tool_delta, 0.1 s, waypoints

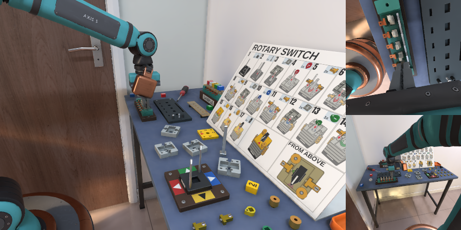R -108 286 759, 0 100 0, 95 0 31, 4. Camera 1119, 0 40 91, 100 0 0

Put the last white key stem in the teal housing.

R500500501501500500514
